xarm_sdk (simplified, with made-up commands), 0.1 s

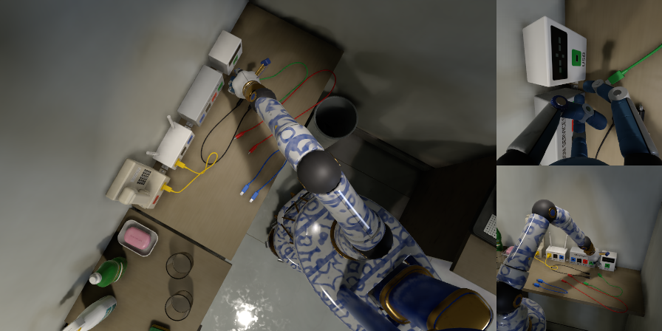R 700 -46 84, 64 -11 -76, -73 20 -65, 24, tips 0 29 102, 13 8 147, -13 8 147. Base. Camera 332 203 1360, 9 -7 -99, -64 -77 -1
arm.set_servo_cartesian([700.5, -46.3, 83.6, -139.5, 2.6, -103.3])
arm.set_gripper_position(142)
arm.move_thumb(0.0, 28.7, 102.0)
arm.move_index(13.3, 7.5, 146.8)
arm.move_middle(-13.5, 7.9, 146.5)
base.move(0.0, 0.0, 0.0)

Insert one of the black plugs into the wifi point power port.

arm.set_servo_cartesian([687.6, -32.0, 82.1, -138.5, 1.6, -115.4])
arm.set_gripper_position(143)
arm.move_thumb(0.0, 28.1, 101.5)
arm.move_index(13.8, 7.8, 146.9)
arm.move_middle(-13.1, 8.6, 146.5)
